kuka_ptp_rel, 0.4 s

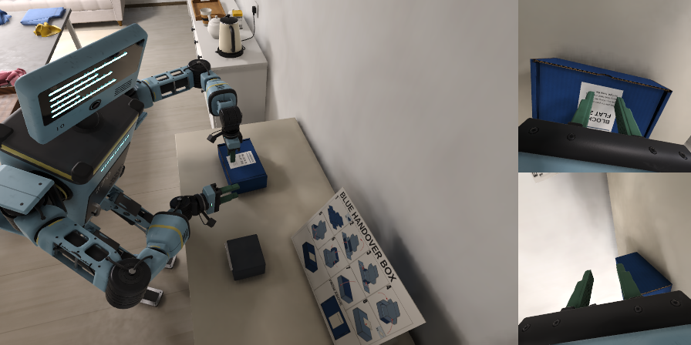R joints 104 22 -107 111 -23 -51 14, 535 81 130, 74 66 -14, -12 -7 -99, 40. L joints 117 58 -92 113 90 -87 85, 464 279 107, -2 -2 -100, -50 86 -1, 36. Torso joints 387. Base. Camera 736 -560 997, -12 65 -75, 98 20 3

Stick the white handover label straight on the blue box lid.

R: PTP_REL {A1 -0.02, A2 0.04, A3 0.01, A4 -0.08, A5 -0.04, A6 0.12, A7 0.07}
L: PTP_REL {A1 4.66, A2 7.47, A3 4.34, A4 3.93, A5 5.63, A6 -6.88, A7 -3.19}
